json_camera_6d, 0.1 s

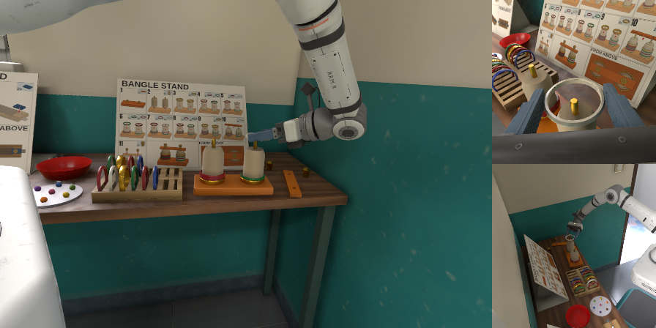R 37 -76 697, -84 9 53, 50 -24 83, 67. Base. Camera 302, 7 -95 -32
{"arm": {"position": [0.037, -0.076, 0.697], "rotation": [-0.200, -0.967, -0.158, 0.500, -0.239, 0.832], "gripper": 0.067}, "base": [0.000, 0.000, 0.000]}

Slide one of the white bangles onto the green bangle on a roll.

{"arm": {"position": [0.030, -0.055, 0.707], "rotation": [-0.200, -0.967, -0.158, 0.500, -0.239, 0.832], "gripper": 0.063}, "base": [0.000, 0.000, 0.000]}
